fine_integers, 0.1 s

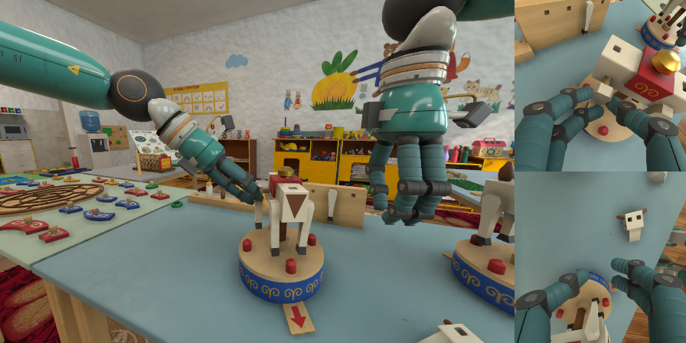R 440 -141 153, 0 0 -100, -100 -1 0, 25, tips 0 -22 145, 12 20 147, -12 21 146. L 513 56 138, 25 -67 -70, -81 -54 24, 8, tips 0 16 145, 12 -16 147, -12 -3 145. Base. Head 6 12. Camera 192 10 249, 97 11 -21, 11 -99 0
44025,-14114,15273,22284,-22128,-1,2493,0,-2152,14530,1151,2046,14669,-1151,2057,14647,51341,5639,13769,22378,-10635,7462,775,0,1565,14523,1152,-1576,14661,-1151,-265,14535,0,0,0,1106,2092

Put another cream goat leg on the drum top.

44021,-14108,15276,22287,-22128,-3,2543,0,-2232,14536,1151,2081,14665,-1151,2012,14647,51525,4848,13717,22382,-10635,7463,0,0,1224,14407,1152,-1042,14474,-1151,-253,14537,16,-4,-3,1103,2091
